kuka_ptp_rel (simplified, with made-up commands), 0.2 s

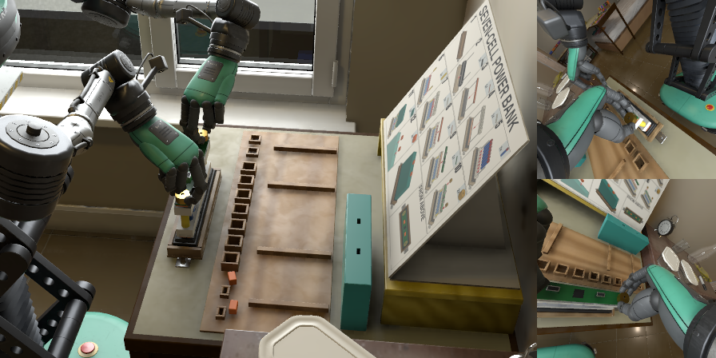R joints 79 32 -103 124 35 -98 117, 386 -57 922, 2 -1 -100, 93 -38 2, 15, tips 15 31 124, 24 60 126, 6 63 125, -10 43 56, -22 42 51. L joints 31 36 -32 101 84 -94 -71, 387 116 921, -1 -4 -100, 37 93 -4, 16, tips 15 -31 124, 24 -63 126, 6 -61 125, -10 -43 56, -22 -42 51. Torso joints 327. Base. Camera 626 -1024 1714, -8 79 -61, 99 11 0

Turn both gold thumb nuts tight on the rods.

R: PTP_REL {A1 -1.78, A2 -4.97, A3 3.10, A4 -5.83, A5 6.35, A6 -8.08, A7 10.79}
R: GRIP(0.9)
L: PTP_REL {A1 6.63, A2 -2.54, A3 -5.69, A4 -6.50, A5 2.78, A6 -7.49, A7 -11.56}
L: GRIP(1.2)
